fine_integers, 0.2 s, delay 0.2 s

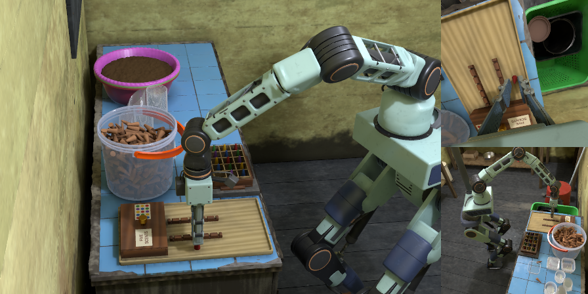R 586 -75 55, 0 1 -100, 37 93 0, 20. Base. Camera 1174 1014 1109, -43 -72 -54, -87 49 3
58628,-7515,5490,-5914,-30797,-79,2017,0,0,0

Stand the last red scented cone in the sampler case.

58636,-7515,5512,-5903,-30811,-66,722,-13,6,0
